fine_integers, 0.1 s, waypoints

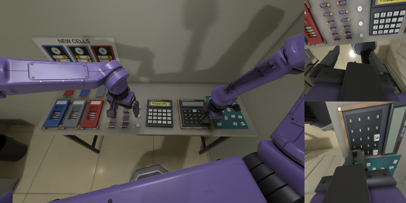R 340 -351 66, 0 -1 -100, 99 -16 0, 15. L 408 44 182, 0 0 -100, -50 -87 0, 94. Base. Camera 120 -15 649, 55 -12 -83, -21 -98 0
34022,-35059,6571,23910,20319,-127,1471,40823,4362,18169,30330,-8149,-42,9400,0,0,0

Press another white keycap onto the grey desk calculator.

35198,-29168,5505,24391,19828,-22,0,40814,4394,18168,30356,-8006,-69,9400,23,1,-7
